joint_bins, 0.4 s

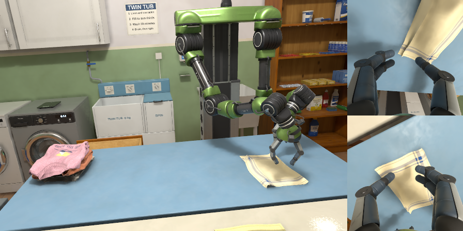R joints -26 31 77 21 -80 133, 630 66 952, 8 -12 -99, -31 -95 9, 43, tips 0 -31 145, 12 29 146, -12 30 146. L joints 8 -6 123 51 -101 122, 426 157 951, 0 -20 -98, 35 -92 19, 43, tips 0 31 145, 12 -30 146, -12 -30 146. Torso joints 668. Base. Camera 1482 -431 1458, -95 7 -31, 9 99 -6

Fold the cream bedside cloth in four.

143 100 172 128 127 160 88 128 128 128 128 128 128 128 128 128 110 131 130 89 154 171 88 128 128 128 128 128 128 128 128 128 128 128 128 128
